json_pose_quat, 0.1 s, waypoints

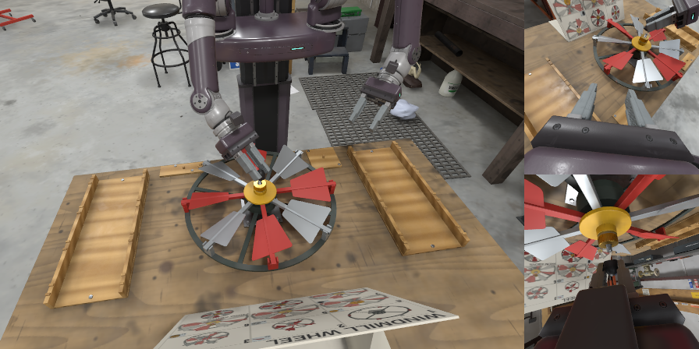R 584 -120 161, 60 51 -62, -64 77 0, 23. L 471 190 197, 50 -60 -62, -77 -64 0, 52. Base. Camera 1092 -181 672, -70 9 -71, 15 99 -2
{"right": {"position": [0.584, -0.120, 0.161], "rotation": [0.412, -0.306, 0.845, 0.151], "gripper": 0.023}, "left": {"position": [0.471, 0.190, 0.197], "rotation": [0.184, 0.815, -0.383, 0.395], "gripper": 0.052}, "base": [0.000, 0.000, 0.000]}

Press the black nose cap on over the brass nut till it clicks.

{"right": {"position": [0.584, -0.120, 0.162], "rotation": [0.411, -0.304, 0.846, 0.149], "gripper": 0.000}, "left": {"position": [0.472, 0.190, 0.197], "rotation": [0.186, 0.815, -0.383, 0.393]}}
